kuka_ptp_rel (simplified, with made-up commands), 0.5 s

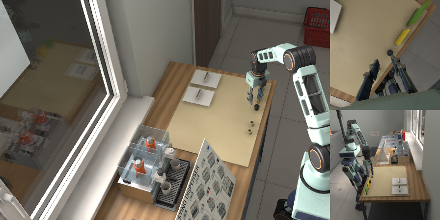R joints 53 48 0 85 0 47 -10, 370 -454 112, -1 1 -100, -68 -74 0, 43. Torso joints 416. Base. Camera 203 910 1583, 30 -59 -75, -93 -36 -8

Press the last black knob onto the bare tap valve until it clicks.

PTP_REL {A1 1.36, A2 4.52, A3 -0.56, A4 -3.34, A5 0.30, A6 -1.02, A7 -0.64}
